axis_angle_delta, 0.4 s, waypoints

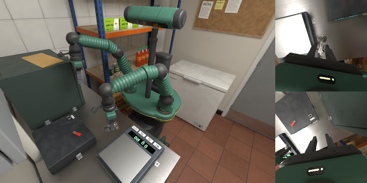R 496 -246 309, 10 -2 -100, -27 -96 -1, 36. L 505 87 136, 0 0 -100, -42 -91 0, 33. Base. Camera 779 517 742, -62 -53 -58, -67 74 4

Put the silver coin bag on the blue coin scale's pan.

right position: 0.0 0.1 0.0; rotation: -0.79 0.50 0.36 0.1
left position: 4.1 13.3 -0.5; rotation: 0.92 -0.34 0.19 0.3; gripper: 3.1
base: 0.0 0.0 0.0
